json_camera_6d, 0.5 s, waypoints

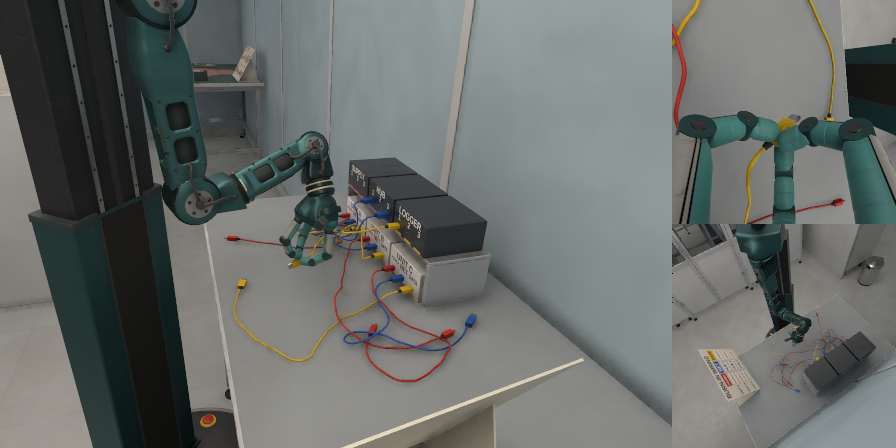R -85 81 997, -39 89 21, -85 -44 30, 4, tips 0 -14 137, 2 1 130, -12 7 138. Base. Camera 596, 3 -90 -42
{"arm": {"position": [-0.085, 0.081, 0.997], "rotation": [-0.358, 0.064, -0.932, -0.847, -0.442, 0.295], "gripper": 0.004, "thumb": [0.000, -0.014, 0.137], "index": [0.002, 0.001, 0.130], "middle": [-0.012, 0.007, 0.138]}, "base": [0.000, 0.000, 0.000]}

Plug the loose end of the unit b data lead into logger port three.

{"arm": {"position": [-0.098, 0.023, 1.009], "rotation": [-0.624, 0.361, -0.693, -0.731, -0.581, 0.356], "gripper": 0.000, "thumb": [0.000, -0.002, 0.128], "index": [-0.002, -0.001, 0.127], "middle": [0.004, -0.003, 0.124]}, "base": [0.000, 0.000, 0.001]}
